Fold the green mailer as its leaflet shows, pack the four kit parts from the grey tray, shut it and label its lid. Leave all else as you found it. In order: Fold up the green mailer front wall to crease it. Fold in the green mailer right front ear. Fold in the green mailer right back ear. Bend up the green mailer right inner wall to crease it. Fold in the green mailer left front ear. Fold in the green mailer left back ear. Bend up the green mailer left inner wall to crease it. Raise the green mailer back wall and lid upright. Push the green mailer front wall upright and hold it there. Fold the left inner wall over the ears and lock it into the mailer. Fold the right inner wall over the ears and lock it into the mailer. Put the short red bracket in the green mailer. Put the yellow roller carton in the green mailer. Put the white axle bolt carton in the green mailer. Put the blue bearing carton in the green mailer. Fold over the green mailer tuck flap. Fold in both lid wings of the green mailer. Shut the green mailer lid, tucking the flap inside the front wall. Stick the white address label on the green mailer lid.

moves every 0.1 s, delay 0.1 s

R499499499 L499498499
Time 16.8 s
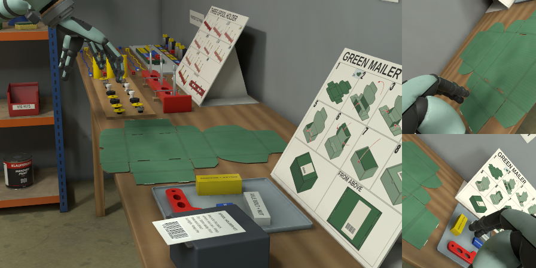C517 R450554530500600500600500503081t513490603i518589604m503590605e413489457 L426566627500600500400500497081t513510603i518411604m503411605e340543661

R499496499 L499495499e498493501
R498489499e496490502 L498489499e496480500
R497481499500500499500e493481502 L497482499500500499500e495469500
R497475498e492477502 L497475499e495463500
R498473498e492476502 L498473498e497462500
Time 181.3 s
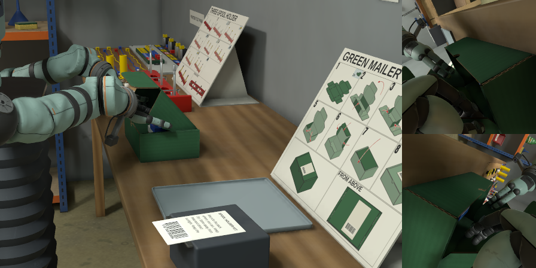C517 R478588575584542534460505592067t513498605i518578606m503578606e418559475 L465588620589542516485495599000t513469603i519459604m504458604e355581653

Rt500495499i500507499
Rt500499500i500504499m500503500
Li497513493m499500500
Ri500501500
hold
hold
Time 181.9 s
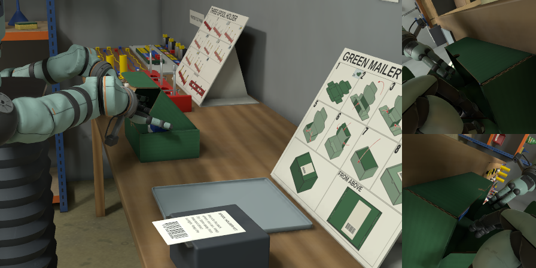C517 R478588574584542534460505592081t513490603i518589604m504589605e418559475 L465588620589542516485495599000t513469603i519459604m503458604e355581653

R498498499
R490494496
R481489493
R477488491 Lt502486495i497514493
R478487489
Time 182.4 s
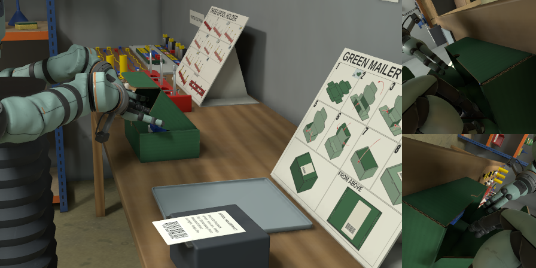C517 R471584572584542534460505592081t513490604i518588605m504589605e413559471 L465588620589542516485495599000t513469603i519459605m503458605e355581653

R487487479
R499487468
R507490460
R511493459500501501500
R515488477501508512500e504476488
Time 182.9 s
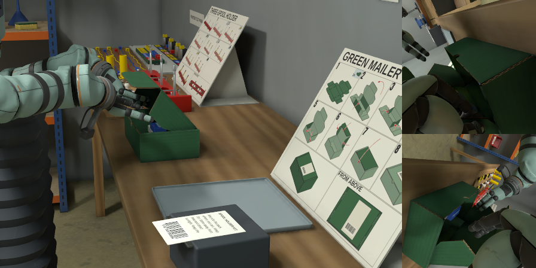C517 R470579556584543534460505592081t513490604i518588605m504589605e410545459 L465588620589542516485495599000t513469603i517459605m503458605e355581653

R517480498502516525500
R517478509502519530500
R516478511502520531500
R515479511503521531500
R513481510503521531500
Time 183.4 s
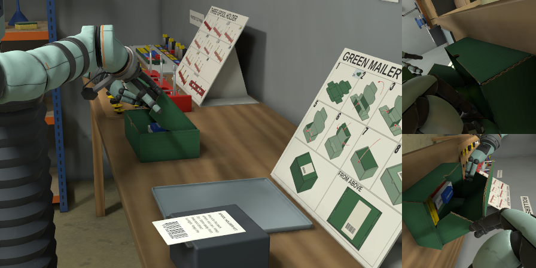C517 R478570555561578513493489599081t513490604i518588605m504589605e419541461 L465588620589542516485495599000t513469603i517459605m503458605e355581653

R510483510503521531500
R508485510502521531500
R504487516500525526500
R499488524496529521500 Lt502486495i499515492m501500500
R495489536493531518500
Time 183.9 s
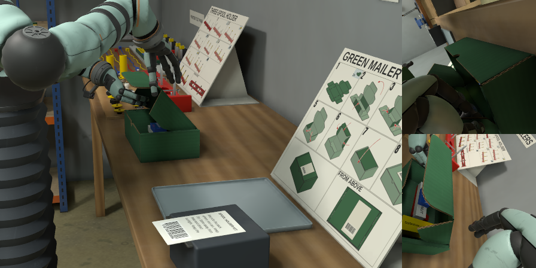C517 R481564562513599500542495591081t513490604i518588605m504589605e439535472 L465588620589542516485495599000t513469603i517459605m503458605e355581653

R492491546492533516500
R489494550492533515500
R486497551492532514500 Lm500504497
R483503551493531512500e523481568
R481510548495529511500e513488563
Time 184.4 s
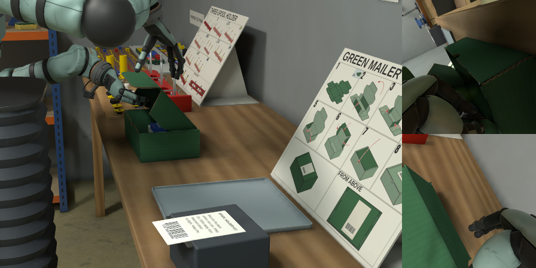C517 R475562587478597487583526549081t513490604i518588605m503589605e462524503 L465588620589542516485495599000t513469603i517459605m504458604e355581653

R486516530497520507500e504498539
R494518510499510503500e498509514
R499519500
R499519498
R499511498
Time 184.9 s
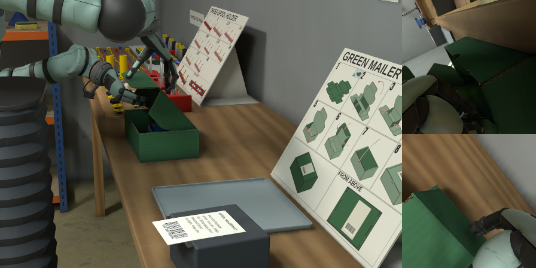C517 R470572598466593490590536525081t513490603i518588605m504589605e464525522 L465588620589542516485495599000t513469603i517459605m504458604e355581653

R499503499
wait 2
Lt501489496i499512493m500502499
Rt499502500 Lt500496499i500505498m500501500
R499500499 Lt500501500i499500500m500499500
Rt499502501 Lt500501500i499499500m500499500
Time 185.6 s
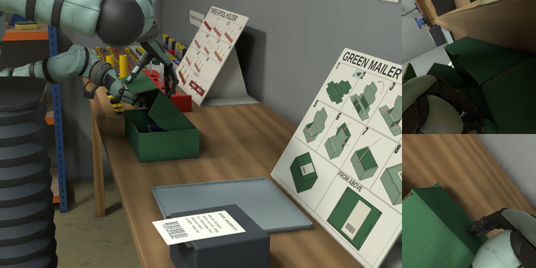C517 R470573598466594490590535525081t513489603i518588604m503589605e464527521 L465588620589542516485495599000t513470604i518459605m504458604e355581653

Lt500502500i500498500m500498500
Rt500503501 Lt500502500i500498500m500497500
Lt500505500i500494500m500493500
Lt500511500i500486500m500487501
Rt500503501 Li500485500m500486501
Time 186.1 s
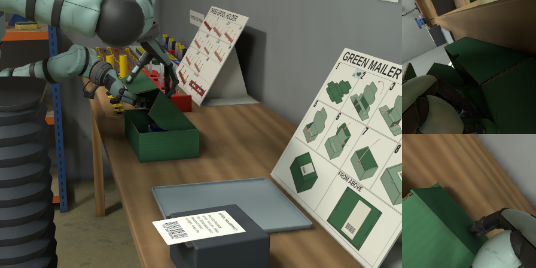C517 R470573598466594490590535525081t513489603i518588604m503589605e464527521 L465588620589542516485495599006t513473604i517455605m504454604e355581653

Rm500499501 Lt500506500m500490501
Rt500504501 Lt500502501
hold
hold
Rm500499500
L499498499
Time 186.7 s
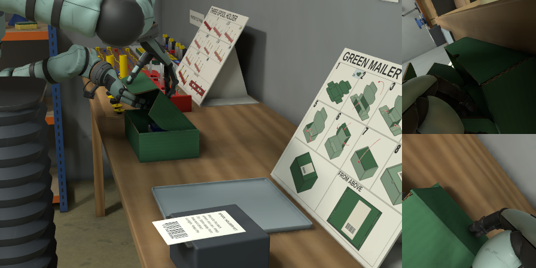C517 R470573598466594490590535525081t513491603i518588604m503589605e464527521 L465588620589542516485495599030t513482605i517440605m504440605e355581653

L490494498e492500495
Rt499503500 L480490496e482499493
L475488495e478497494
Ri501499500 L475487496e478495496
Rt500503500 L477487510e480492510
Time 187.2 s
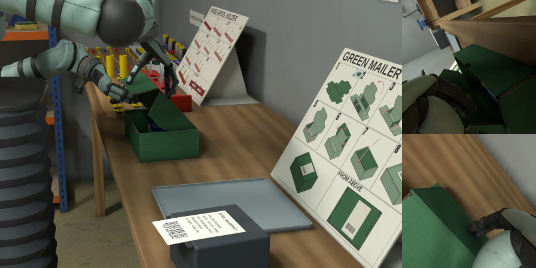C517 R470573598466594490590535525081t512491603i518589604m503589605e464527521 L457584619589542516485495599030t513482605i517440605m504440605e349580651

Rt500503500 L480488527e481489527
Rt500503500 L484491537e483484538
Rt500500501i500501500 L489494541499500501500e488481543
Rt500502502i499498501m500497501 L510497535492501512500e521488547
Rt500502501 L534498526484501524500
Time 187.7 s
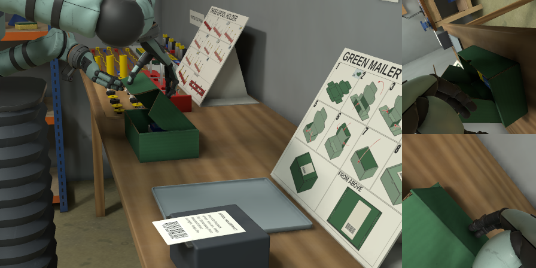C517 R470573598466594490590535525081t512492603i518589604m503589605e464527521 L449580636588546514486497599030t513482605i517440605m504440605e339573666

Ri499496501m500496500 L545498520481501529500
Rt500505502i500494502m500493500 L547499516481501531500
Rt500507502i500494502m500493500 L549500512481501531500e577478526
Rt500508502i500494501m500493500 L552502507481500530500e577479510
L555505494482499530500e580479494
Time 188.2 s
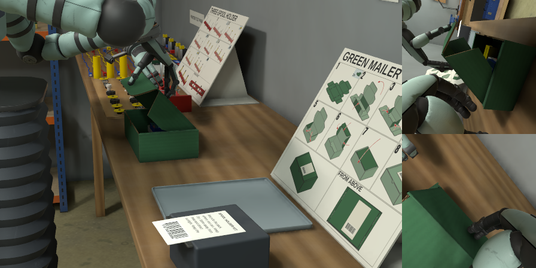C517 R471574598466594490590535525077t512494605i518584606m503584605e464527521 L477582645543589485480526594030t513482605i517440605m504440605e387562689

Rt500505501i500497500m500497500 L555507480484499528500e579480478
Rt500503501m500497500 L541510462489500520500
Rt500502500i500499500m500498500 L524514448494500512500
Rt500502500 L512516440498499505500
Rt500501500i500501500 L505516439
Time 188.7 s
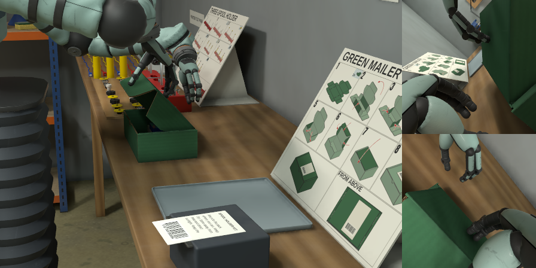C517 R471574598466594490590535525075t513495605i518583606m503582605e464527521 L495589627511594468469534589030t513482605i517440605m504440605e413557677

L495513454500500499500
L487509472
Rt500501500 L489505487
L495501496
hold
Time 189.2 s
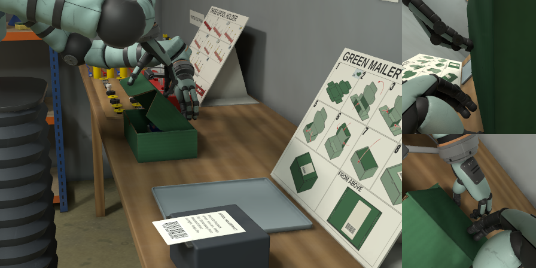C517 R470573598466594490590535525077t513494604i518584605m503582605e464527521 L493594610511594468469534589030t513482605i517440605m504440605e414562668

hold
Rt500501501
L498499499
hold
Rt500501500m500499500 L498499499
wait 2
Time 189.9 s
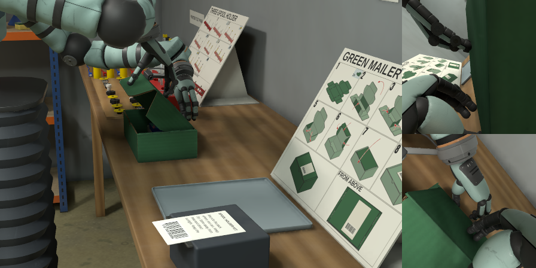C517 R470573598466593490590536525077t513494605i518584606m503582605e464527521 L493595610511594468469534589030t513482605i517440605m504440605e414562668

L499498499
R498500499500500499500t500503501i500498500
R496504497502501493500t500508502i500496501m500497501
R493509494504502486500i500495501m500496501
R493510494505501482500
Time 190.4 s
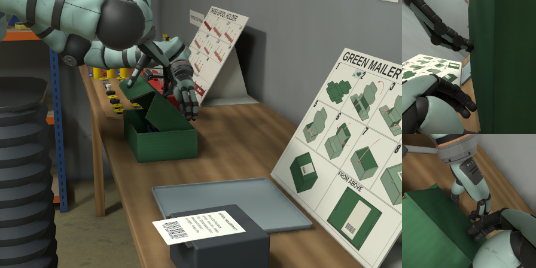C517 R470575597473596492593528525074t513495605i518582606m503581605e464528520 L493595610511594468469534589030t513482605i517440605m504440605e414562667

R495509496505500483500
R497508498504500484500
R499507499504500485500t499505501
R500506500504500485500
R500507500504500485500
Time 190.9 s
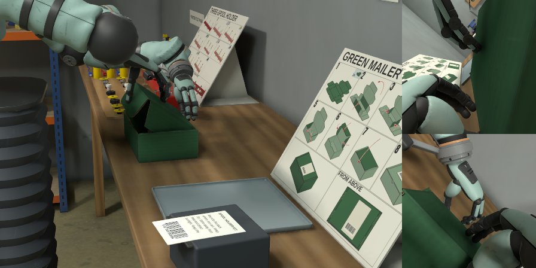C517 R469580597503600500597497526069t514497605i518578607m503578606e461534517 L492595610511594468469534589030t512482605i517440605m504440605e414562667

R500506500504500486500
R500506499504500486500
R501504500504500487500
R502502500503500489500t500506501 Lt501499499i501499500
R502502500502500492500
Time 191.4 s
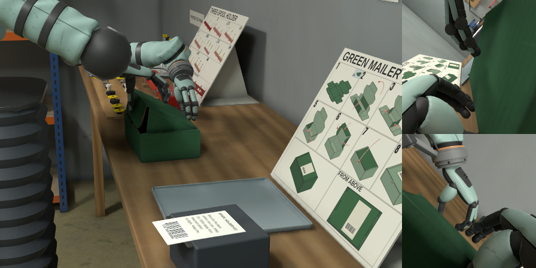C517 R470583597529596507592470524070t513496605i518578607m503578606e458541517 L493594610511594468469534589030t512482605i517440605m504440605e414562667

R500502500502500494500 Li501499501
R498504499502500493500
R496507498502500492500
R497505499
R499502499501500498500 Lt502501501
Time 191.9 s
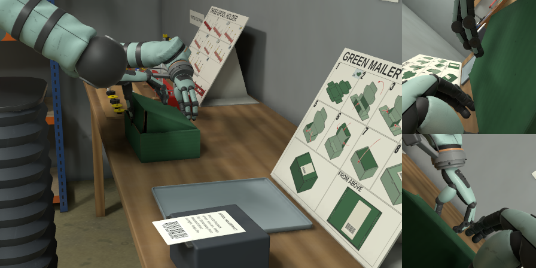C517 R469585597538592509589461524069t513497605i518578607m503578606e456544516 L493594610511594468469534589029t512481604i518439606m504440605e414562667

hold
Lt502501501
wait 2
R498501499500500498500
R496504499
R495505499500500502500e500500501
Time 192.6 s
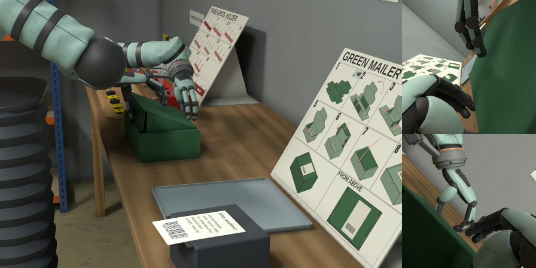C517 R469586597539591510588460524068t513498605i518578607m503578606e455545516 L493594610511594468469534589030t513482605i518439606m504440605e414562667

R495504498498500507500e502496500 Li500499499
R498501498495500517500e506489500
R500499499492501529500i500498500m500498500
R500500500493500527500i500498500m500498500
R499502500496500518500t500502500m500498500 Lt501500499
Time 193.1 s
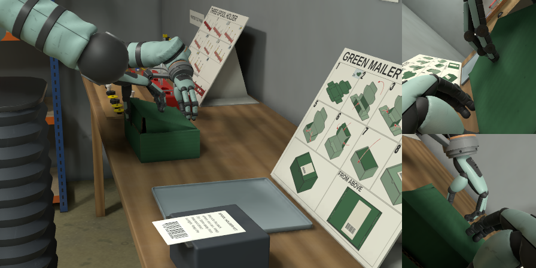C517 R467588596515599503596485525065t513502606i518579606m504580605e457542516 L492595610511594468469534589030t513482605i518439605m504440605e414562667

R499504499496500514500t500503500i500498500m500497500
R499503500496500513500t500504500i500497500e504492503 Li500501500
R499502500497500511500t500504500i500496500m500495500 Li500499500
R499502500498500509500t500505500i500494501m500495500 Lt500496500i500501500m500501500
R499502500t500506500i500493501m500496500 Lt500494500i500502500m500502500
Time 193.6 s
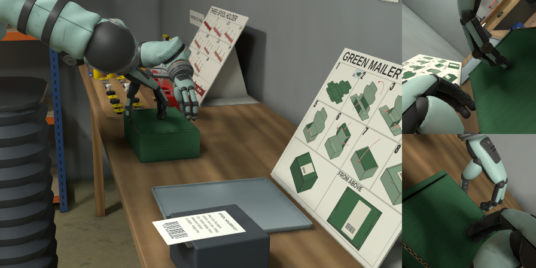C517 R466589596487599496596513525060t513506606i518579606m503577605e459538517 L493595609511594468469534589030t513482604i518439605m504440605e414562667

Rt500506499i500491500m500497500 Li500503500
R498503499t500506499i500490500m500497500
R498503499499500502500t500507499i500489500m500496500 Lt499500500m500499500
Rt500492499i500498500m500501500 Lt500501500i500501500
Ri500498499
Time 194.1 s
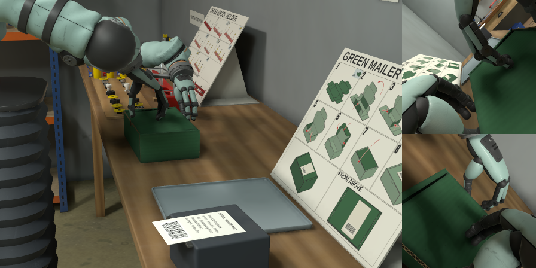C517 R467589596484599496595517525046t513515605i517575606m503572605e460537518 L493595610511594468469534589023t513477604i518441605m504442605e414562667

Lt500505500i500498500m500498500
Ri501496500e497508499
Re485529498 Lm500499500
Ri501495501e472547500
Ri500495501e463552505
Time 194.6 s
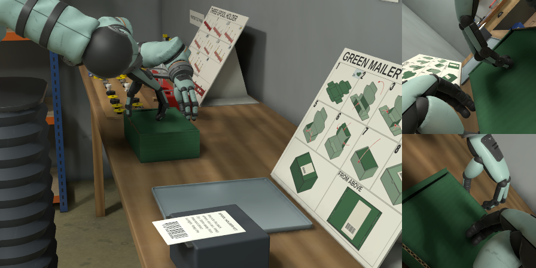C517 R467589596483599495595517525056t513506605i518576605m503573605e457543517 L493595610511594468469534589029t513481604i518440605m504439605e414562667

Re458551511
Re455546516
Re453540521
R498503499499500500500e452532526
Re453525529
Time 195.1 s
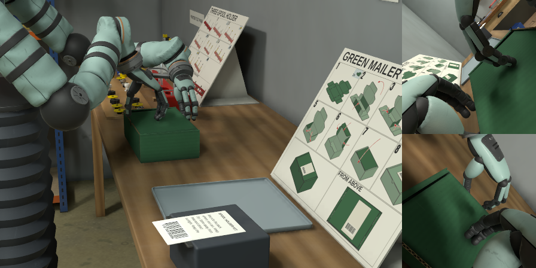C517 R467589596483598496595517525055t513505605i518573605m503574605e429571527 L492595610511594468469534589030t513482604i518440605m504439605e414562667

Re455519530
R498497498t500504500i500495500m500496500e466510528 L501496501
R498482498t500510500i500490500m500490500e488500521 L505487507
R502469494501500495500t500511500i500490500m500488500e511495500 L504478515500497500500
R509469481505500482500t500506500i500496500m500498500e530494458 L497472524500491500500
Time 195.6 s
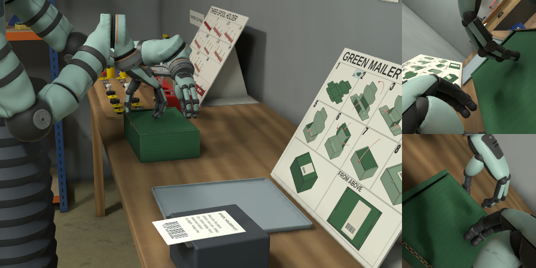C517 R466586596483598495595518525047t513509605i518568606m503569605e416576538 L494592611511594468469534589030t513482604i518440605m504439605e415561668

R515477466507499472500t500499500i500499500m500499500e537489422 L487470531501487500500
R520484452508499471500t500503500i500498500m500497500e527482409 L478471533502487501500
R523488444508499473500t500511498i500491498m500495499e510475407 L470475530502490501500
R524492442508499474500t500501500i500498500m500499500e494469410 L461482523503494502500
R521495441507498477500t500504500i500497500m500498500e483463417 L462488514504497503500
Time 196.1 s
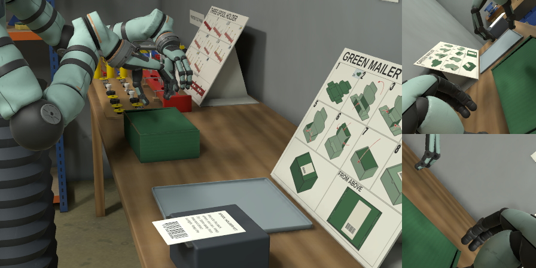C517 R477575576528596507592471525030t513518604i518560605m503562605e428568500 L486578628517595473451532581030t513482604i518440605m504439605e403558685

R515497439504498484500t500498501i500503501m500499501e476459427 L478494506
R510498437503499490500t500499500m500499500e472455438
R504499436502498494500e467450444 L499500500500501501500
R497499436501498497500e463447453
R491498437501500498500e462446463
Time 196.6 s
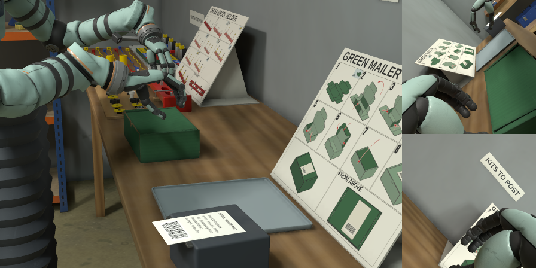C517 R485573542553583516579445525029t513519605i518560606m503560605e414544461 L476575632515596477449528581030t513482604i518440605m504439605e395556692

R488498438e463446472
R487499439500500498500
R488499439500499498500
R491499438500499498500
R494499442501500498500e452501499
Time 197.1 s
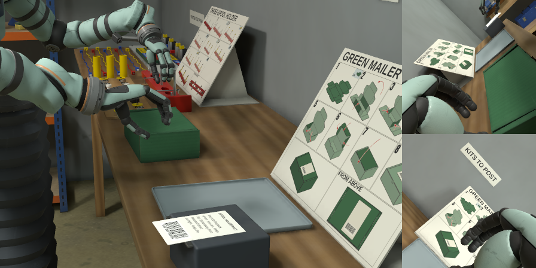C517 R479572508555581519577442526030t513518604i518560606m503560605e392516446 L476575632515596477449528581030t513482604i518440605m504439605e395556692

R495499451501500498500e451526506
R496500458500500498500
R496501459499501498500e451578534 L499498500
R494503451e470567537
R493504444500500498500
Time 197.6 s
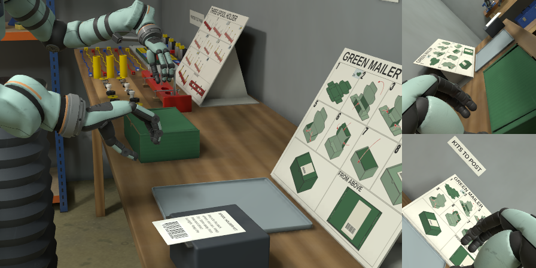C517 R477573481557580520575440526030t513518604i518560606m503560605e365536454 L476575632515596477449527581030t513482604i518440605m504439605e395556692

R494505440501499498500
R495505439501499498500
R495505438501499498500
R495504439500499498500
R497502460
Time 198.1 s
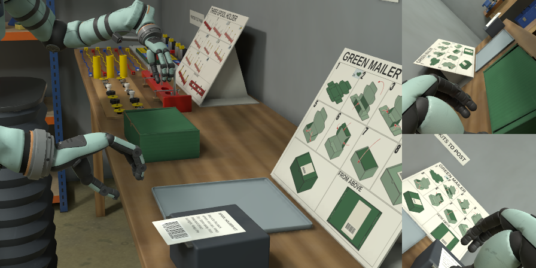C517 R473576447560577522572436527030t513518604i518560606m503560605e367550461 L476575632515596477449527581030t513482604i518440605m504439605e395556692

R499499486 L499499501
hold
hold
R500498501500500500500
hold
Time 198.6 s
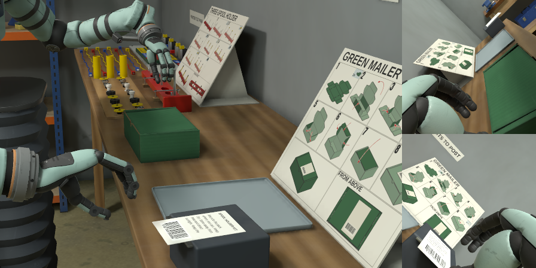C517 R472577437560577522572436527030t513518604i518560606m503560605e371548459 L476575632515596477449527581030t513482604i518440605m504439605e395556692

hold
R499498501 L500498502
hold
hold
L499499501
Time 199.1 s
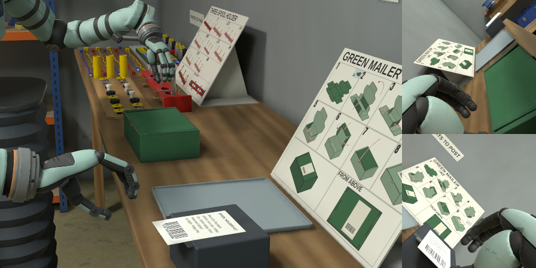C517 R472577437560577522572436527030t513518604i518560606m503560605e371548459 L476575632515596477449527581030t513482604i518440605m504439605e395556692

hold
hold
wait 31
R508515505503500492500
R516532509506500484500
R519531509507501483500
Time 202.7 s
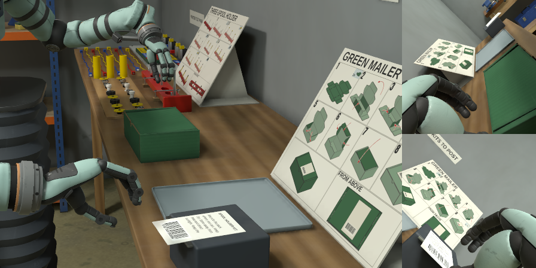C517 R475582438567570525566429525030t513518604i518560606m503560605e374552461 L476575632515596477449527581030t513482604i518440605m504439605e395556692

R518522508506501486500
R515511508503500492500
R512503507
R511499505
R510498505
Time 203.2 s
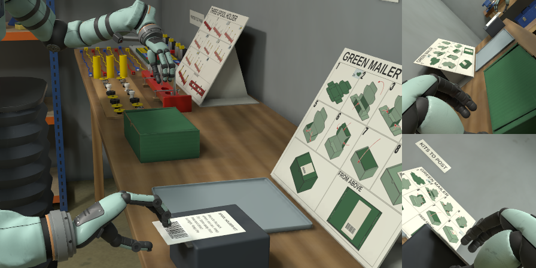C517 R484591442578556529552417519030t513518604i518560606m503560605e389562469 L476575632515596477449527581030t513482604i518440605m504439605e395556692

R506498503
R502498501
hold
hold
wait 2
R498498501
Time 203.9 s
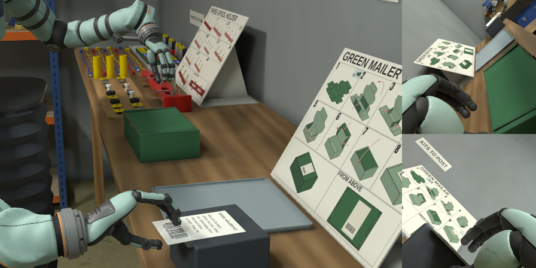C517 R487590443578556529553417519030t513518604i518560606m503560605e391562469 L476575632515596477449527581030t513482604i518440605m504439605e395556692

R498498502
hold
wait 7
Rt500504500i500494500m500496500
Rt500505500
Ri500494500m500495500
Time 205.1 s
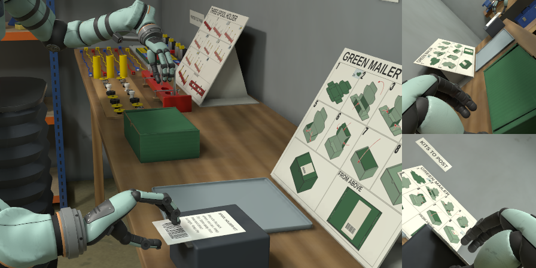C517 R487590443578556529553417519028t513519604i518559606m503560605e391562469 L476575632515596477449527581030t513482604i518440605m504439605e395556692

Rt500504500i500494500m500495500
Rt500504500i500494500m500495500
Rt500504500i500493499m500495500
Rt500504500i500493499m500495500
Rt500504500i500494500m500495500
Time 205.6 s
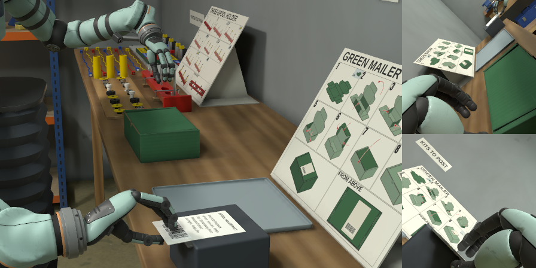C517 R487590443578556529553417519012t513526604i518549606m503552605e391562469 L476575632515596477449527581030t513482604i518440605m504439605e395556692

Rt500504500i500496500m500495500
Rt499504500i500501500m500495500
R499498500t499505500i500501499m500495500
Rt500505500m500496500
Rt500502499i500498500m500499499
